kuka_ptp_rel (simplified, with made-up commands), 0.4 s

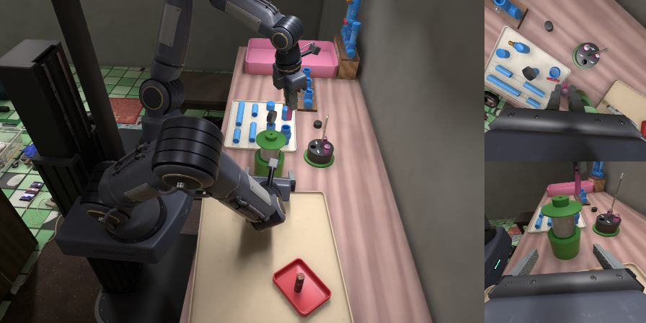R joints 6 40 6 117 67 49 31, 403 9 899, 0 93 -37, 100 0 0, 110. L joints -12 15 3 100 -30 66 -123, 454 199 1008, 15 9 -99, 51 -86 0, 16. Torso joints 462. Base. Camera 398 -681 1587, -7 73 -68, 99 11 0

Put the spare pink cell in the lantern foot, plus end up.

R: PTP_REL {A1 0.59, A2 2.25, A3 0.25, A4 -0.15, A5 1.00, A6 -0.88, A7 -2.52}
L: PTP_REL {A1 0.40, A2 11.99, A3 -0.54, A4 -6.48, A5 -1.90, A6 -5.16, A7 2.42}
L: GRIP(10.5)
